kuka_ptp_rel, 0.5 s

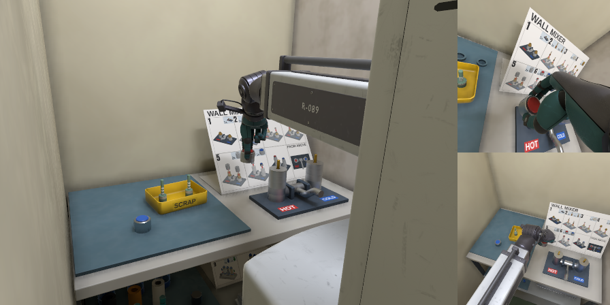R joints 3 91 20 -17 -58 29, 654 -64 172, 0 1 -100, 89 -46 0, 34, tips 15 23 122, 23 71 123, 7 72 122, -8 28 64, -17 31 56. Torso joints 699. Base. Camera -147 353 433, 88 -39 -28, -40 -92 2

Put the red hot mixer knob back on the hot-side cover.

PTP_REL {A1 10.25, A2 0.84, A3 3.9, A4 6.90, A5 1.53, A6 -12.08}
GRIP(19.5)
